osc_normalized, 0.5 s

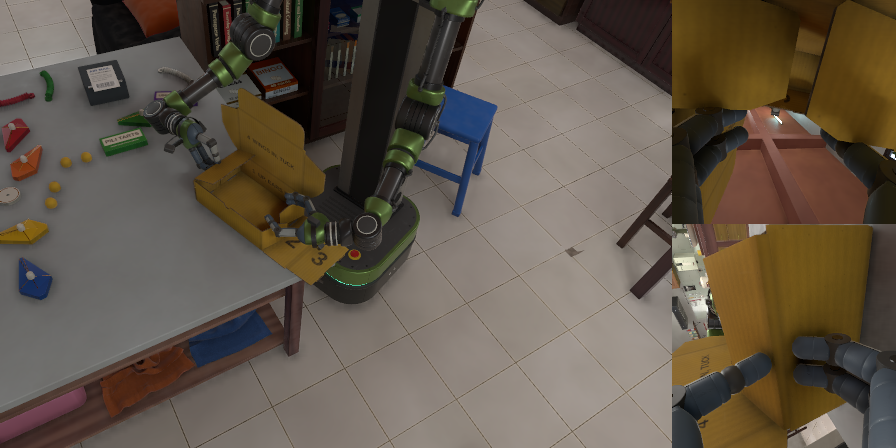R 540 -125 828, 2 91 -42, -1 -42 -91, 15, tips 0 -18 130, 12 14 130, -12 14 130. L 544 107 836, -1 -99 -12, 99 0 -12, 60, tips 0 39 145, 12 -38 147, -12 -37 147. Base. Camera 1216 702 1886, -54 -34 -77, -62 78 9

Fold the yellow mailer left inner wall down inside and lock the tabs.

[0.004, 0.003, -0.050, -0.039, 0.003, -0.007, 0.95, 0.000, 0.002, -0.004, 0.000, -0.015, -0.009, 0.000, -0.016, -0.009, -0.002, 0.001, 0.003, 0.000, 0.000, 0.000, 0.03, 0.000, 0.000, 0.000, 0.000, 0.000, 0.000, 0.000, 0.000, 0.000, 0.000, 0.000, 0.000]
